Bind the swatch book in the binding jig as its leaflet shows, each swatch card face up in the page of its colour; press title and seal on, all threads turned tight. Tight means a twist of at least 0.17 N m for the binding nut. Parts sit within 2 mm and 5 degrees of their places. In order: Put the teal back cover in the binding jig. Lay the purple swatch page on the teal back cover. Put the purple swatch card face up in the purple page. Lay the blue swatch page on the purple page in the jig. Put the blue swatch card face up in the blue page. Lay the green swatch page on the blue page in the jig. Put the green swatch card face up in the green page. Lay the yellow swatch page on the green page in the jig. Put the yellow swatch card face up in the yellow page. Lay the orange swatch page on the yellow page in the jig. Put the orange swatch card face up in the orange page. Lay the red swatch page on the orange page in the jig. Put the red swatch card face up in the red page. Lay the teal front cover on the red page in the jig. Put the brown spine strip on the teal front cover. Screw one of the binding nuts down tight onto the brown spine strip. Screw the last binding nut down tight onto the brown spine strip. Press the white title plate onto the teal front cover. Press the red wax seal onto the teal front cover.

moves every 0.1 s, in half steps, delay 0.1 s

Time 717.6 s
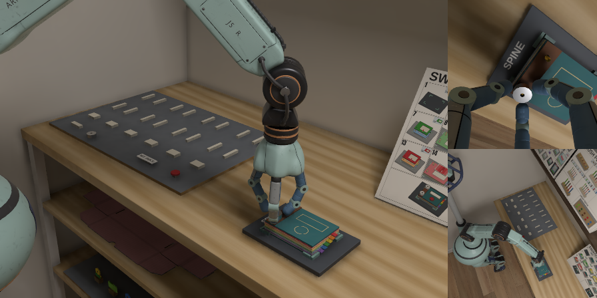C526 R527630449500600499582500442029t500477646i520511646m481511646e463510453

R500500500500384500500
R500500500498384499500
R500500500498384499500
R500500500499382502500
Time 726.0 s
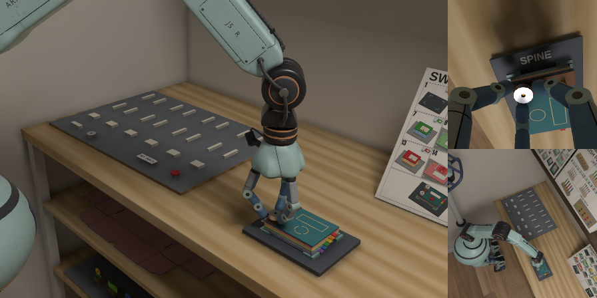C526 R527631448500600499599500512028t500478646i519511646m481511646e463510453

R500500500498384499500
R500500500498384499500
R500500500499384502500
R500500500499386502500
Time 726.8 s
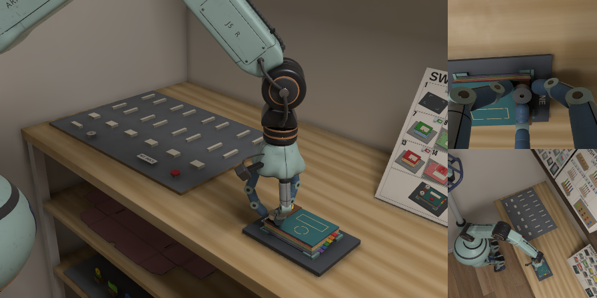C526 R527631448500600500469500595029t500477646i519511646m481511647e463510453

R500502500498384501500
R500502500498388499500
R500500500500424500500
R500500500500470500500
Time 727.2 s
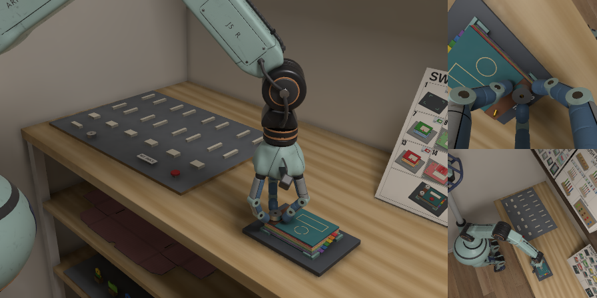C526 R527631448500600499409500541029t500477646i519511646m481511647e463510453

hold
hold
Rt500502500i497499500m503498500
Rt500504500i496498500m504497500
Rm504497500
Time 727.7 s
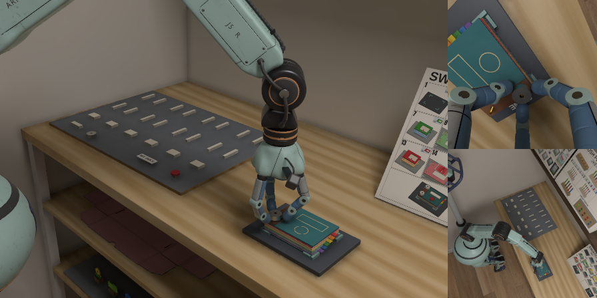C526 R527631448500600499406500535027t500478646i518511646m482511647e463510453

Rt500504501i496498500m505497500
Rt500499500i496498500m502499500
Rt500501499i497498499m503498498
Rt500506497i493496496m508495495
Rt500511496i488493493m513493493
R500500500500504500500t500511495i487493492m514492492
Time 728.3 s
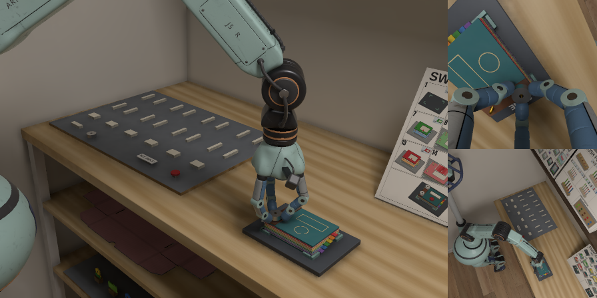C526 R527631448500600499406500535020t500481646i515508646m485508646e463510453

R500500500500540500500
R502500499500586500500i488494494
R504500499501610498500t500509496
R502500501502616499500
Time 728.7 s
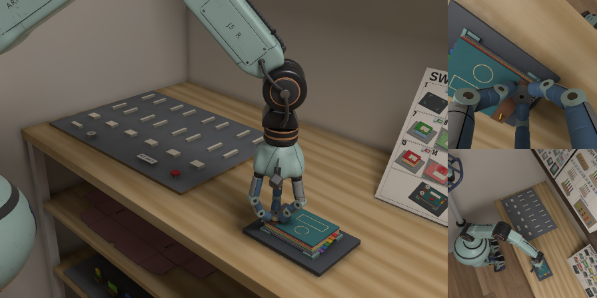C526 R527631448500600499430500571019t500482645i515508646m485509646e463510453

R502500501502614499500
R502502499500616500500
R502500499500616500500
R502500499502616499500i486495493m512490493
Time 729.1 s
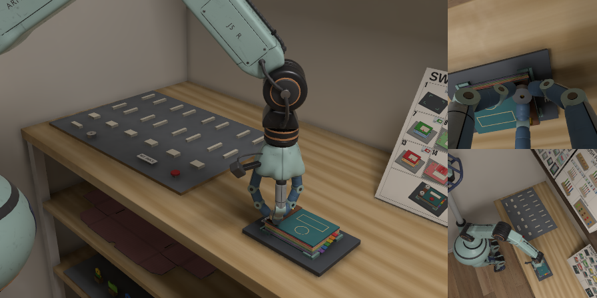C526 R527631448500600499510501599019t500482646i515508646m486509646e463510453

R502500499502616499500
R501500498501616498500
R501502498500616500500
R501500498500616500500
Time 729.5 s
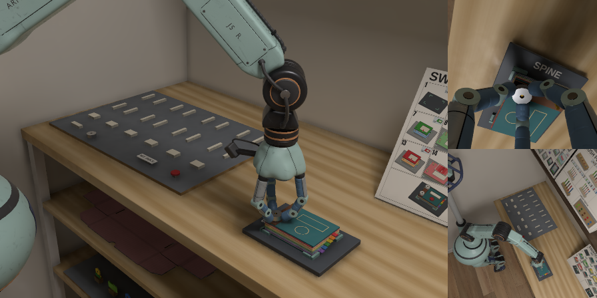C526 R527631448500600499583500556019t500482646i515508646m485509646e463510453

R501500498501616498500
R501502498501616498500
R501500498502616499500
R501500498502616499500
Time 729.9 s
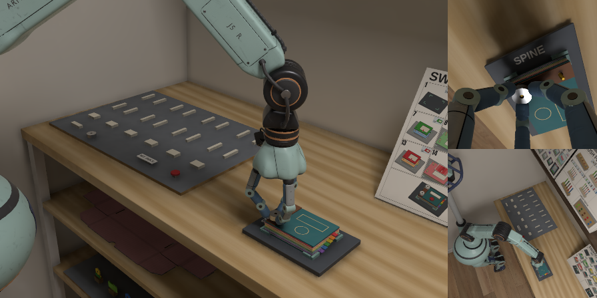C526 R528631448500600499596500471019t500482646i515508646m485509646e463510453

R501502498501616498500
R498502499501616498500
R498500499502618499500
R500500500502616501500
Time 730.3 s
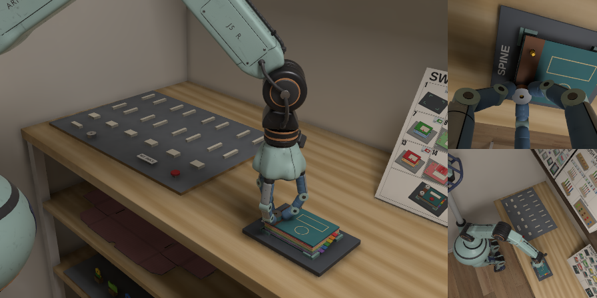C526 R528631448500600500539499408019t500482646i515508646m485508646e463510453

R500502500500616500500
R499502502501614498500
R499500502501616498500
R500502500500616500500
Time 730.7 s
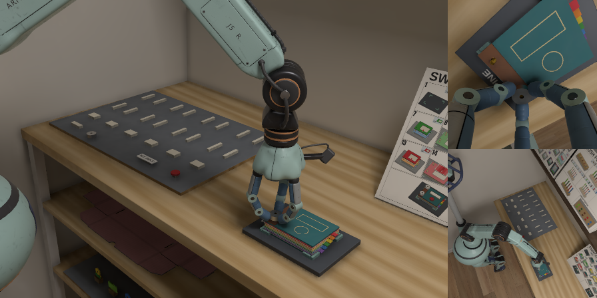C526 R527631448500600500453500412019t500482646i515508646m485508646e463510453

R500502500502616501500
R502500501501612498500
R502500501501576498500
R502502501500532500500
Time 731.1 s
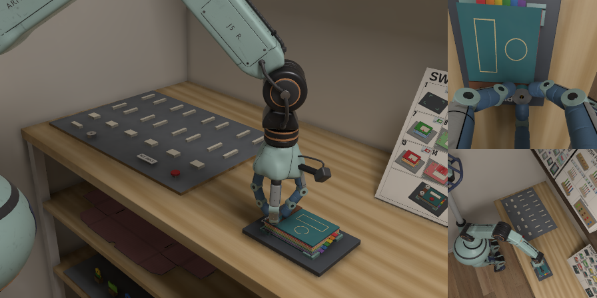C526 R527631448500600499403500475019t500482646i515508646m485508646e463510453

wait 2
R500500500t500507497i489496495m511492495
Rt500503499i495498498m505497498
Rt500499500i501500500m499500500
Rt500497500i503501500m498501500
Ri502501500m498501500
hold
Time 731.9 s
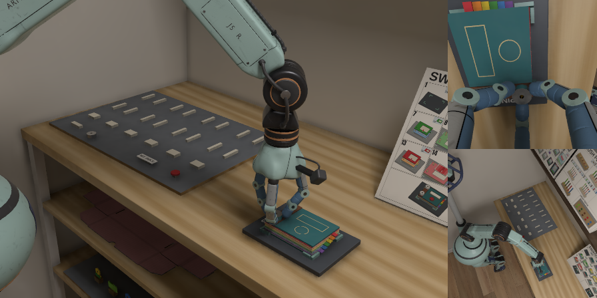C526 R527631448500600499402500482022t500481646i516509646m483509647e463510453

R500500500500496500500
R500500500500460500500i501501500m498501500
R498498499500414500500t500499501i502501501
R498496499500390500500
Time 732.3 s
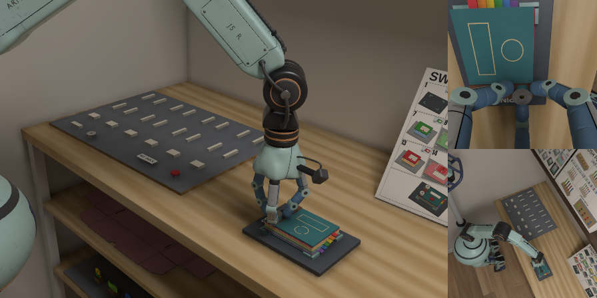C526 R527632448500600500405500469025t500479646i517510646m482510647e463510453

R498494499498386501500t500499501m499501500
R498496499498384501500t500499500i501501500
R500500500500384500500
R500500500500384500500
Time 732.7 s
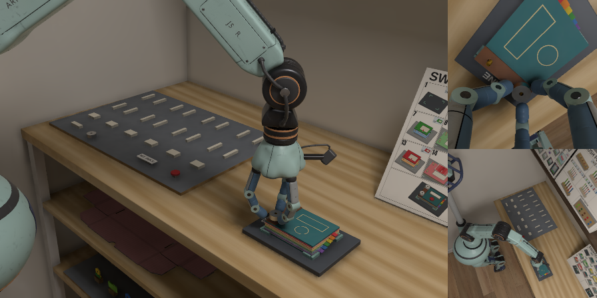C526 R527631448500600499461499408028t500478647i519511647m480511647e463510453

R500500500498384501500
R500500500498384501500
R500500500499384502500
R500500500499386502500
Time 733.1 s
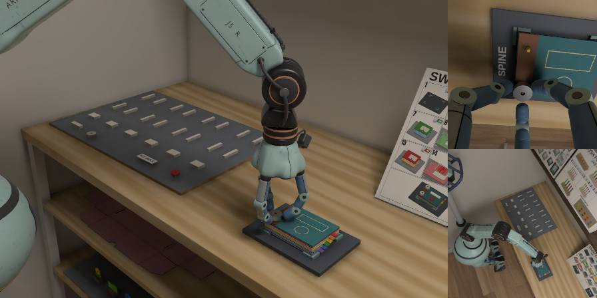C526 R527631448500600499546499411029t500477647i519511647m480511647e463510453

R500500500499386502500
R500500500500384500500
R500500500500384500500
R500500500498384501500
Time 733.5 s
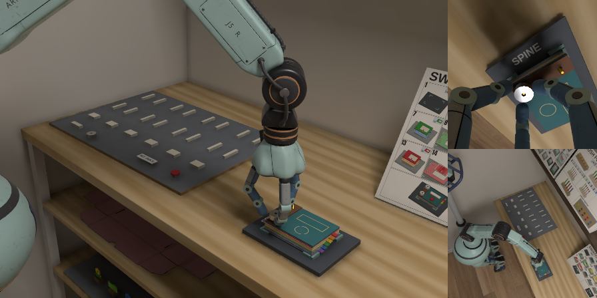C526 R527631448500600500598500479029t500477647i519511647m480511647e463510453

R500500500498386501500
R500500500499384502500
R500500500499384502500
R500500500498384499500
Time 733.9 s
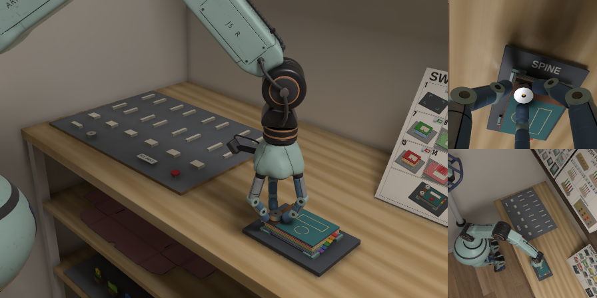C526 R527631448500600500578500563029t500477647i519511647m480511647e463510453

R500500500498386499500
R500500500499386502500
R500500500499384502500
R500502500498384499500
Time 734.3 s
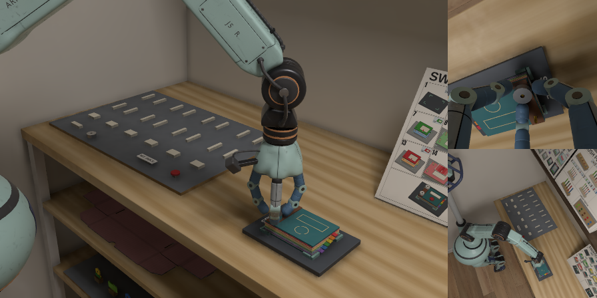C526 R527631448500600500501500600029t500477647i519511647m480511647e463510453

R500502500498384499500
R500502500498384501500
R500502500499388502500
R500500500500424500500
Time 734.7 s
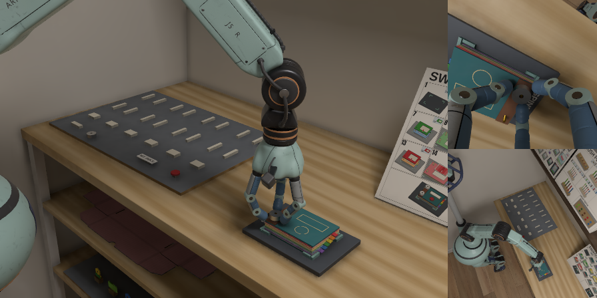C526 R527631448500600499424501564029t500477647i519511647m480511647e463510453

R500500500500470500500
R498500499
R500500500500500500500
hold
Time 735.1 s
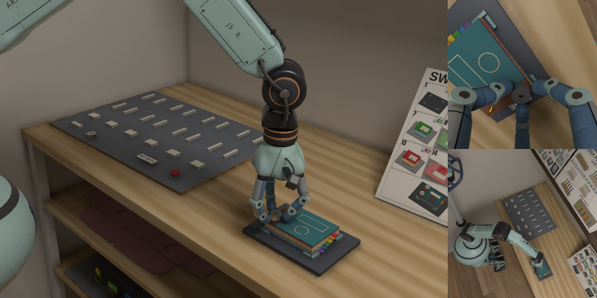C526 R527631448500600500406500535029t500477647i519511647m480511647e463510453

R500500500t500503500i497498500m503498500
Rt500505500i496497500m505497500
Ri496497500
Rt500499500i495497500m505497500
Rt500499500i495498500m500500499
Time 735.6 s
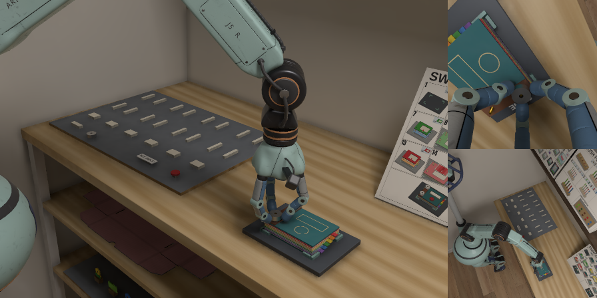C526 R527631448500600500406500535023t500480647i516509647m483510647e463510453

Ri497499500
Rt500506498i495497497m507496497
Rt500510496i491495494m512493494
R500500500500504500500t500509497i492495495m511494496
R502500501500540500500i490495495m511494495
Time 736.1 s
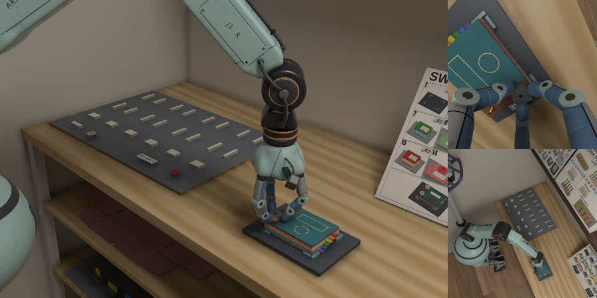C526 R527631448500600500406500535020t500481647i514508647m484509647e463510453

R502502501500586500500t500508497
R502502501501610498500i489495494m511492494
R504502501501614498500t500509496i487496493m512490493
R504502501502616499500t500509496i485495493m513488493
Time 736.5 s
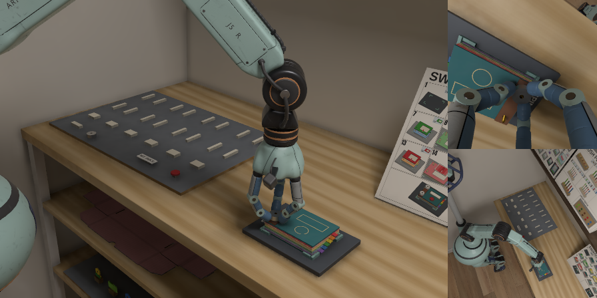C526 R527631448500600499438501578019t500482646i515506646m485511647e463510453

R504502501502616499500t500510495i484495492m513488492
R504502501502616501500i484496493
R504502501500616500500i485497493
R504502501500616500500
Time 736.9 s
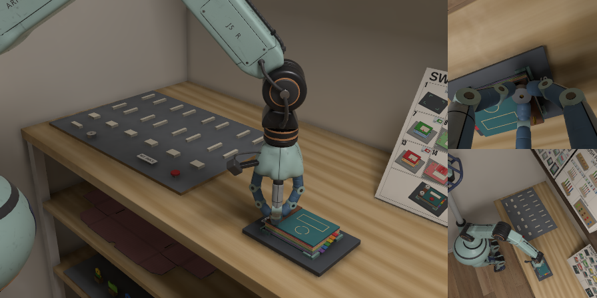C526 R527631449500600500521500598018t500482646i515506646m486510646e463510453

R504502499502616499500
R504502499502616499500i484497493m512488493
R504502499501616498500
R504502499501618498500
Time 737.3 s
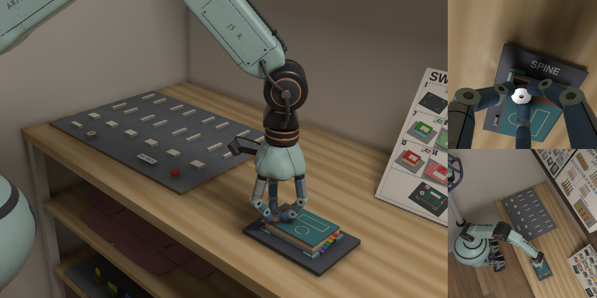C526 R528631449500600500589500547018t500482646i515506646m486510646e463511453

R503502497501616498500i484499493
R503502497502616499500
R503502497502618499500
R501502496500616500500
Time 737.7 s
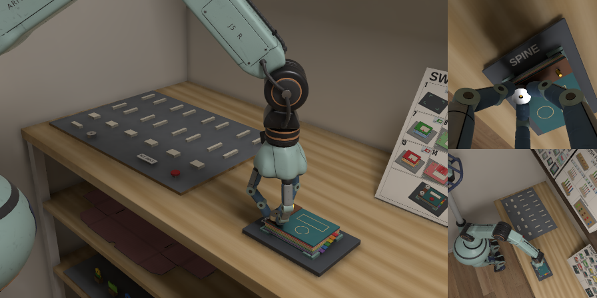C526 R528631449500600499592500461018t500482646i514507646m485509647e463511453

R501502496500616500500
R501502498501616498500i485498494m514489492
R501502498501616498500
R501502498502616499500
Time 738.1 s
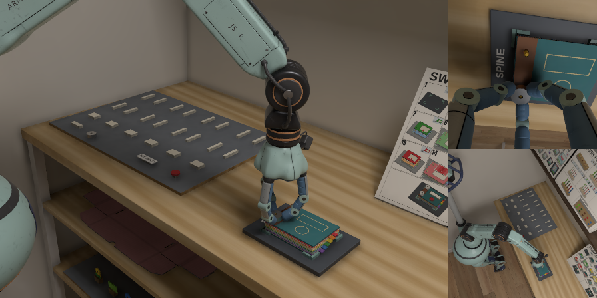C526 R528631448500600499528499404018t500482646i513507646m484509647e464511453

R499502498502616499500
R498502499501616498500
R500502500501618498500
R500502500501616498500
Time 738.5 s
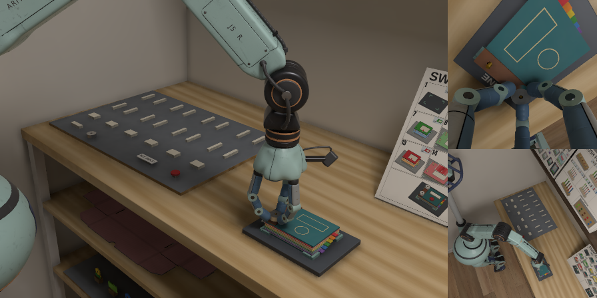C526 R528632448500600500444500417018t500482646i513507646m484509647e463511452

R499502502500614500500t501510496m515489491
R499502502500578500500
R500502500500530500500
hold
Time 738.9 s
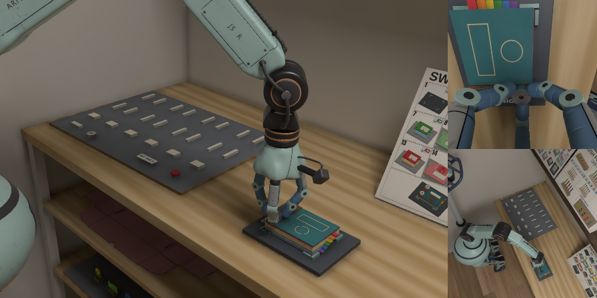C526 R528632448500600499402500479018t500482646i513508646m484509647e463511453

R500502500500500500500
Rt501508497i489497495m514490493
Rt500503499i495499498m506496497
Rt500499500i501500500m499500500
Rt500497500i502502500m498501500
Rt500496500i503502500m496502500
hold
Ri502502500m498501500
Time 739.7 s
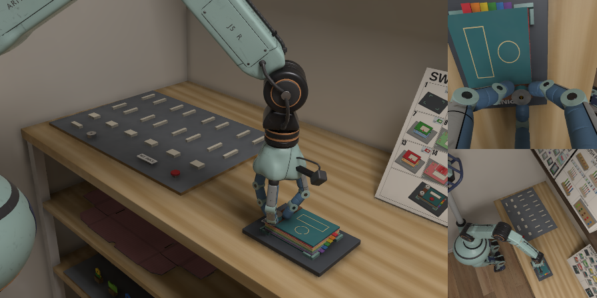C526 R528632448500600499402500482024t500479646i515509646m482511647e463511453

hold
R500500500500496500500t500499500
R500500500500460500500
R499498502500414500500
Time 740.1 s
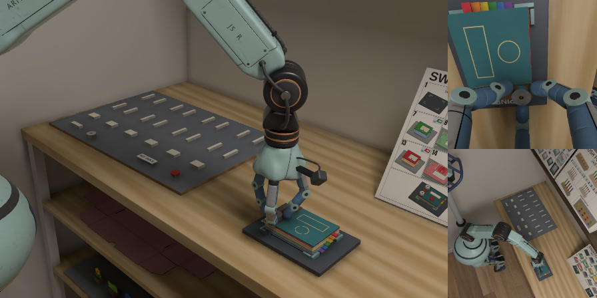C526 R528632448500600499402500481028t500478646i517510646m480512647e463511453

R499496502500390500500t500501500i502501500
R498496501498386501500
R498498499498384501500t500500501i502501500
R500498500500384500500t500499500
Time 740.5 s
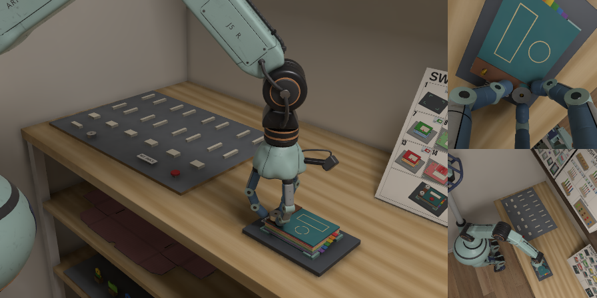C526 R527631448500600499441499419028t500478646i518511646m480512647e463510453

R500500500500384500500i501500500
R500500500499384502500
R500500500498384501500
R500500500498384499500
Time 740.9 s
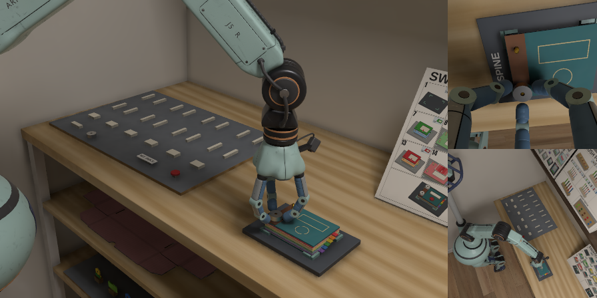C526 R527631448500600500525500403030t500477646i519511646m480512647e463510453

R500500500499384502500
R500500500499384502500
R500500500499384502500
R500500500498384501500
